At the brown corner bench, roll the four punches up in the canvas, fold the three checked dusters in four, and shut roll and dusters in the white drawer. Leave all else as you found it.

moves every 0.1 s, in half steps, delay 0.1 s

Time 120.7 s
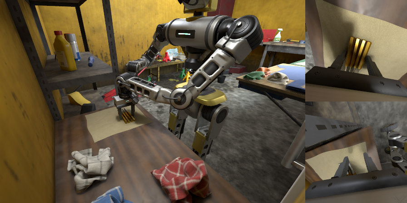C528 R462605452483598489591520538045e492557527 L463610417495600506413499450059e529564379

Re561550465
Re561548458
Re562546453
Re559540450
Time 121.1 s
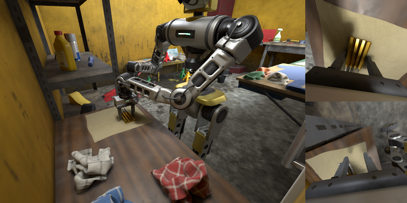C528 R462605452483598489591520538045e506568520 L463610417495600506413499450059e529564379

Re558536444
Re556532440
Re553528436
Re539520449
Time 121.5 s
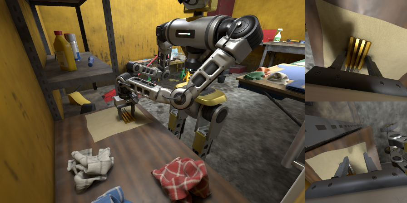C528 R462605452483598489591520538045e518576507 L463610417495600506413499450059e529564379

hold
hold
R500500500502500501496 L500498500500500500507
R500500500502500501493 L500496500500500500509
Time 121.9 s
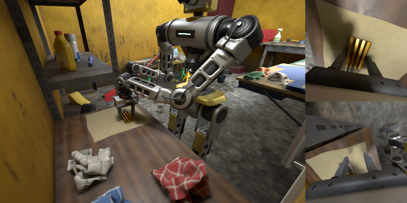C528 R462605452483598489591520538045e523578501 L463610417495600506413499450059e529564379

R501500498501498498500 L501484498
R504502498502494497497 L503474499500500500496
R506504494506494494500 L508474498
R510504492509494494497 L517480496501500503487
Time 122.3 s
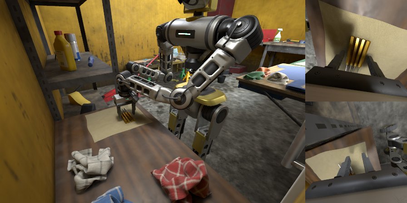C528 R463605452485598491590518540035e521578500 L463606417495600506413499450064e528564378

R512504488510494495500 L537490493
R513506487514494497497 L562498491500498504487
R512506484514494497500 L575504490500498507500
R513506482512494496500 L575506490500500507491
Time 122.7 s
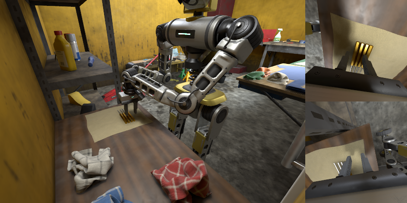C528 R465606450488599498588512545029e518579498 L471604416492599507414496449038e535568375

R512506481510494495500e460498501 L560508495503500502500
R510508487510496495497e436488524 L543512498508502495497
R506508494510498495500e440484524 L525514501507502493500
R505506496506498494500e457488516 L515514502506500494500
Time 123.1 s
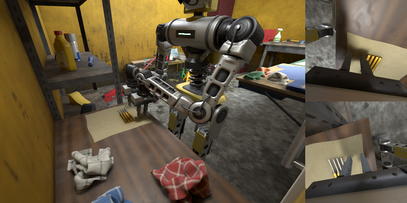C528 R468608446492599507587503550026e507578500 L485606414491599510414497450026e547574369

R504502498
L503502499501500498500
R500500500500500500500
L500500500
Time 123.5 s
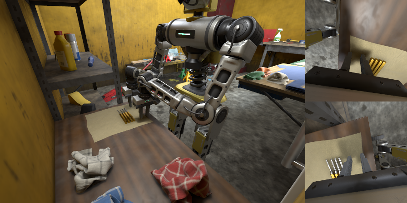C528 R468609446494599509586501550026e504577501 L487608415493599512414500450026e548575369

hold
R502504501 L500504500
R502506501 L502508501
R502506501 L502510501
R502506501 L502508501
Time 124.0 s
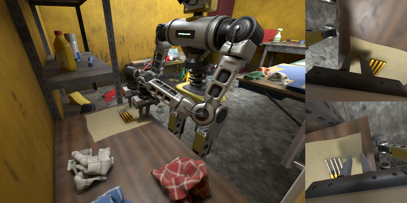C528 R468609446494599509586501550026e505577501 L487609415493599512414500450026e548575369

R503506502 L500508500
R503506502 L500508500497502501500
hold
L500500500500500500500
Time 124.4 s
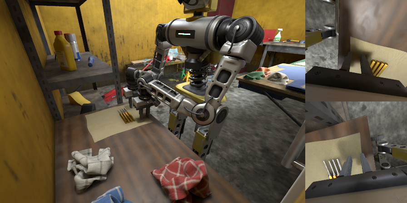C528 R469610446494599509586501550026e505577502 L487610415493599511413499450026e549575369

L500500500
hold
hold
R500502500 L500504500
R500504500 L500506500
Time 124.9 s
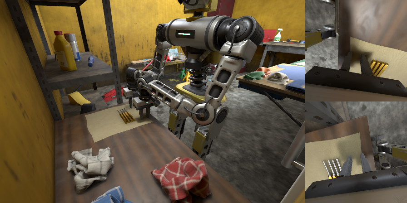C528 R469611446494599509586501550026e505577502 L487611415493599511413499450026e549575370

R500504500501500498500 L500506500
L500508500
hold
R500504500
hold
L500506500
hold
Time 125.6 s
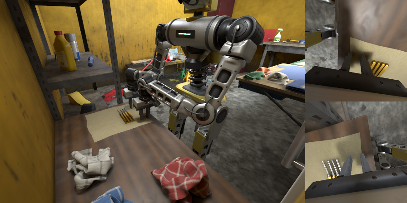C528 R469611446494599509586500550026e505577502 L487611415493599512413499450026e549575370

R500504500500500500497 L500506500500500500497
R498504499 L498506499
R497504498500500500494 L497506498500500500496
R495504497 L495506497
R495504497500500500496 L495506497499500502496
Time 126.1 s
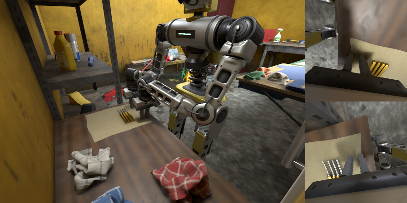C528 R469611446494599509586500550019e505577501 L487611415493599512413500450019e549575370

L495506497
R496504500499500502496 L495506497500500500496
R494504499 L495508497
R494504499500502500497 L495508497500500500497
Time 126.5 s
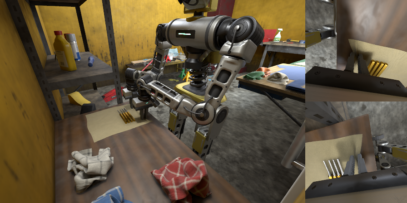C528 R468611445494599509586500550011e505577501 L486611415493599512413499450012e548575369

R494504499
R494504499500500500497 L496506495500500500497
hold
R497504498 L497508498
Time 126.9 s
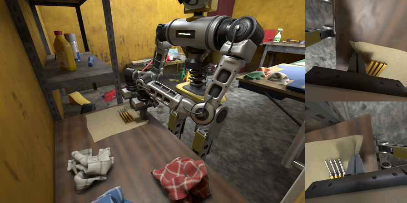C528 R467611445494599509587501550002e504577501 L485611414493599512413500450002e548575369

R495504497 L497508498
L495506497
hold
hold
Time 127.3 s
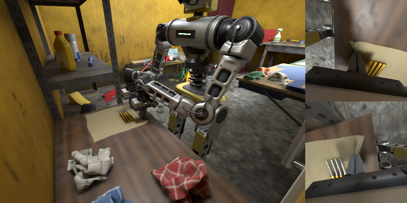C528 R467611445494599509587501550002e504577500 L485611414493599512413499450002e547574369

hold
hold
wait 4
R496498500 L498504499499500502500
R494494499499500502500 L497498498498498503500
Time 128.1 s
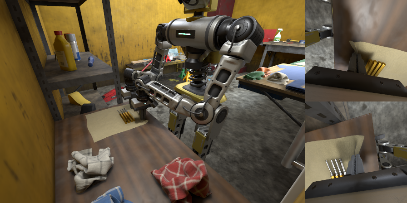C528 R467611445494599509587500550002e503577500 L484611414492599512413499450002e547574369

R493488496497500505500 L495490497498498503500
R493482496496500507500 L495484497497500505500
R493480496496500507500 L491480495496500507500
R490480494496500507500 L491480495495500509500
